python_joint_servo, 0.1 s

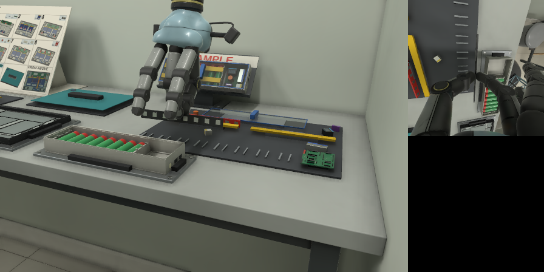R joints -41 42 -40 102 22 55 126, 681 99 89, -13 -15 -98, -68 -71 20, 0, tips 0 -13 176, 30 106 170, 0 9 178, -30 106 170. Torso joints 449. Base. Camera 467 -522 269, 37 86 -34, 92 -39 2
arm.servo_j([-0.716, 0.741, -0.700, 1.772, 0.390, 0.953, 2.201])
arm.gripper.move(0.000)
arm.move_thumb(0.000, -0.013, 0.176)
arm.move_index(0.030, 0.106, 0.170)
arm.move_middle(0.000, 0.009, 0.178)
arm.move_ring(-0.030, 0.106, 0.170)
torso.move(0.449)
base.move(0.000, 0.000, 0.000)

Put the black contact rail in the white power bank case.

arm.servo_j([-0.811, 0.679, -0.732, 1.927, 0.354, 0.906, 2.240])
arm.move_thumb(0.000, -0.009, 0.174)
arm.move_middle(0.000, 0.003, 0.176)
